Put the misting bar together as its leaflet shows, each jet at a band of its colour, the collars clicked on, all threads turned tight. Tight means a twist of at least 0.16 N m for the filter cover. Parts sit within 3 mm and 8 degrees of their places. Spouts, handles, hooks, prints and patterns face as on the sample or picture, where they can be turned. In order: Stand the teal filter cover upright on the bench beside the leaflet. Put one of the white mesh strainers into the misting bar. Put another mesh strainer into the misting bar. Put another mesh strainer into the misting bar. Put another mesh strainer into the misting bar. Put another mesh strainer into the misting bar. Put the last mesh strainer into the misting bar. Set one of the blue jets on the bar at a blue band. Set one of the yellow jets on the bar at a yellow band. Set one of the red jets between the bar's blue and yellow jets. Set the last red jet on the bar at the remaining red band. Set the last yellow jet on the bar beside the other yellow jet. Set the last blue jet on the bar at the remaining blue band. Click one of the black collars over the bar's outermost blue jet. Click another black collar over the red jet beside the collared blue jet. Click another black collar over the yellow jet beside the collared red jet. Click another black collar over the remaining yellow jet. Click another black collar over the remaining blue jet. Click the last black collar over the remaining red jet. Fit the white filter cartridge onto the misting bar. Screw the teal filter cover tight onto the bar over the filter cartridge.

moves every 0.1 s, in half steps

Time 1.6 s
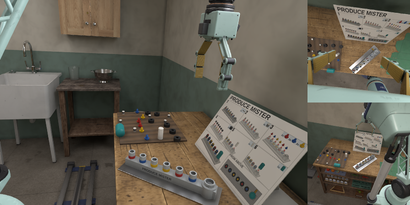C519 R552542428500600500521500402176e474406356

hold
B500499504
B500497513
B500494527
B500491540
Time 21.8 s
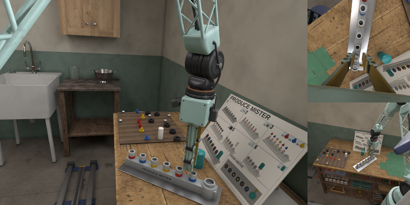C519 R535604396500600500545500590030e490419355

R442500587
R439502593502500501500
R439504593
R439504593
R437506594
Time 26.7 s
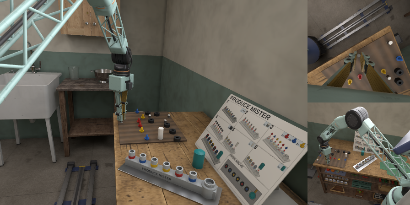C519 R459616508500600500545500589015e444455419

R542478427
R552478412
R558478404
R558480404
R558480404
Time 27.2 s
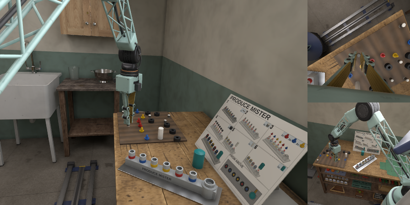C519 R473610485499600502545498589015e452440405

R558482404
R560482405
R560484405
R558484404
R558486404
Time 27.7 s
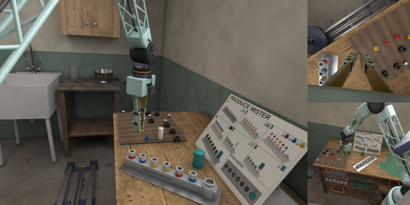C519 R489606460499600502545499590015e461429390

R558486404
R559486402
R558486404
R558488404
R558490404
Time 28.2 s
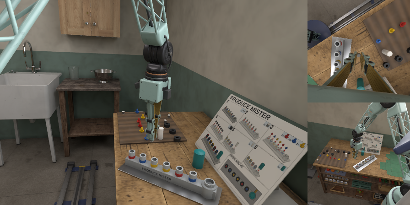C519 R504602435499600502545499589015e470421374

R559490402
R560492405
R560494405
R558498408
R554498413
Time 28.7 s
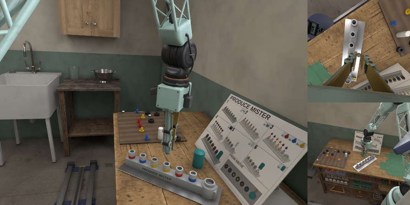C519 R520600409499600502545499589015e480416359

R544502428
R534506443
R525508463
R515506478
R507504490
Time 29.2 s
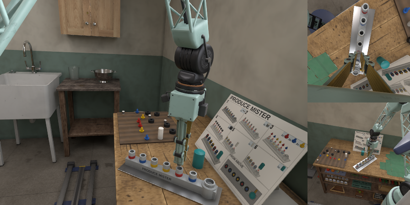C519 R528601396499600501545500589015e485415353

hold
hold
hold
R501504503
R501508503
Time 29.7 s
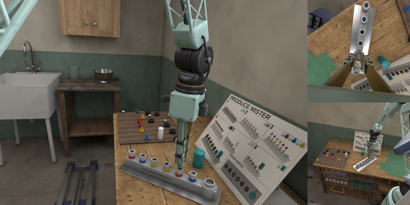C519 R528602396500600500545500590015e485416353

R502512501
R500514500
R500516500
R500516500
R500514500
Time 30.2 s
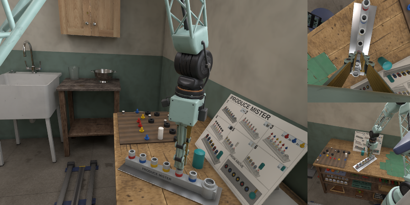C519 R528605396500600500545500589015e488418355

R500512500500500500510
R500506500500500500508
hold
hold
hold
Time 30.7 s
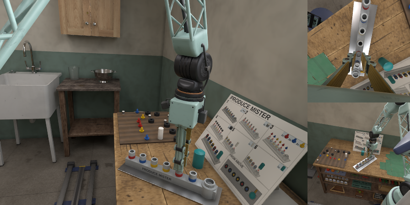C519 R528607396500600500545500589023e488419356

hold
R500492504
R500486513500500500507
R500486538
R502490563
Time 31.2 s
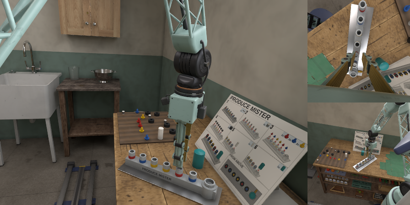C519 R528604401500600500545500589030e487418357

R503494590500500500500
R501496603
R502500610
R501502612
R503502613
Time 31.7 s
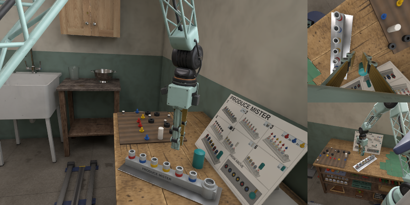C519 R528604429499600498545502589030e485425371

R502504610
R502504610
R502506610
R501506612
R503508613
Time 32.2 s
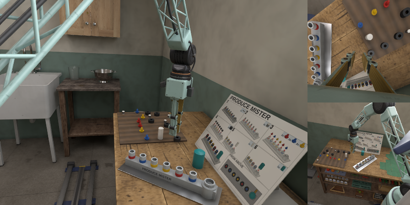C519 R529605458499600498545502589030e484437387

R503506613
R504508611
R504508611
R504510611
R503510613
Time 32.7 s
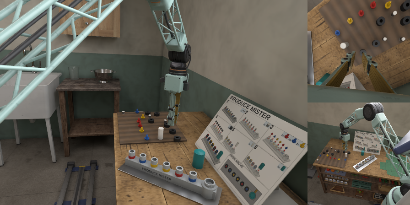C519 R529606488499600498545502589030e483452403

R501512612
R504512611
R504512611
R504514611
R502516610
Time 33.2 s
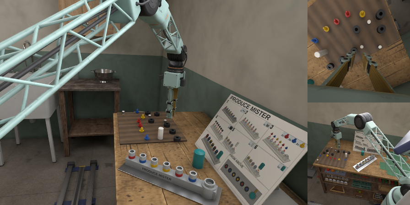C519 R529609517499600498545502589030e483475419

R502516606
R506516598
R504516582
R503516566
R503512544
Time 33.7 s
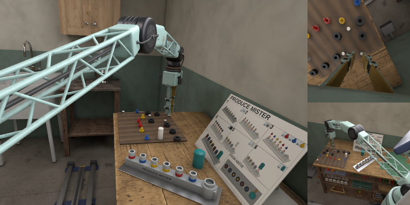C519 R529612538499600498545502589030e483504432

R505510527
R504504511
hold
hold
hold
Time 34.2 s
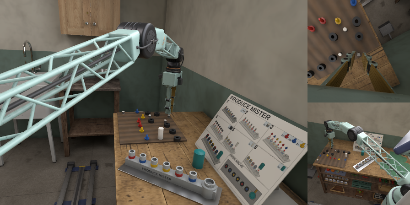C519 R529613540500600500545500589030e483509434

hold
R502502501
hold
hold
hold
R502510501
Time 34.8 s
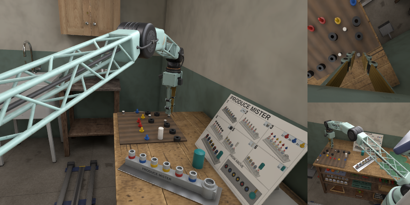C519 R529613540500600500545500589030e483509434

R500520500
R500524500
R500514500
R500506500
R501502498
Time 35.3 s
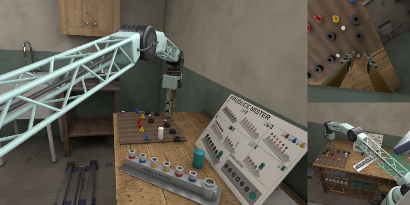C519 R530618541500600500545500589030e484511434

hold
R500500500500500500482
hold
hold
hold
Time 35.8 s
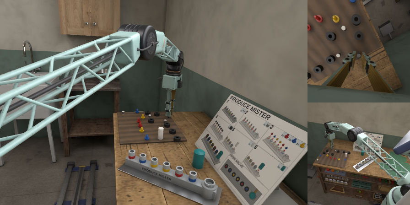C519 R529618540500600500545500589016e483510434

hold
hold
R500500500500500500495
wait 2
R500490496
R499478488
R497470465
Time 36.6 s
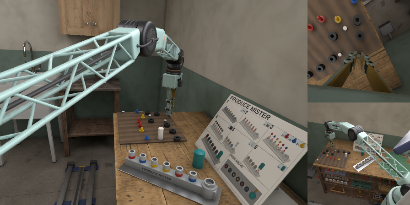C519 R529615539500600500545500589015e483507433

R494472439
R491470418
R490470406
R488474396
R487478389
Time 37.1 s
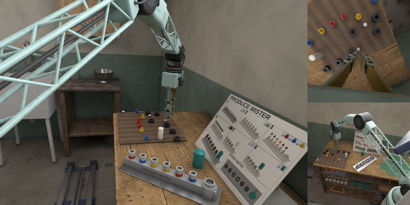C519 R527608515501600502545498589015e482474419

R489480386
R489482386
R488482387
R488484387
R489486386
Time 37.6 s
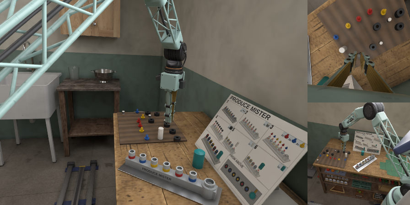C519 R524604485501600503545497589015e480449402

R489488386
R489488386
R491490386
R491490386
R489492386
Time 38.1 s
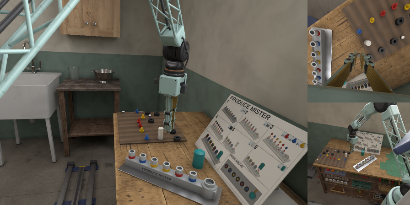C519 R522601454500600502545498589015e479432385

R489492386
R489494386
R491494386
R491498386
R491500391
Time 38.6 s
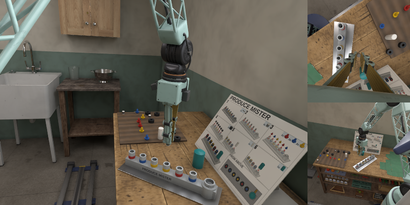C519 R519600424500600502545498589015e478420368

R490502393
R492504407
R493506423
R496508445
R497508465
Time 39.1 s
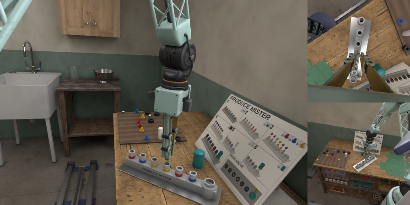C519 R517601403500600501545499589015e478414357

R501506485
hold
hold
R500500500
hold
